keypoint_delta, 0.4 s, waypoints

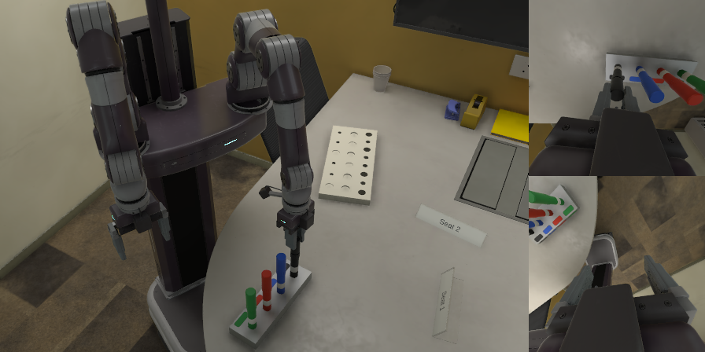R -283 866 776, 0 100 0, -84 0 -54, 94. L 65 1013 911, 0 100 0, -65 0 -76, 23. Base. Camera 1184, -1 65 76, 100 1 0

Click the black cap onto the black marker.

R499500501501500499501499499 L498511500516501517486501481 B500500500
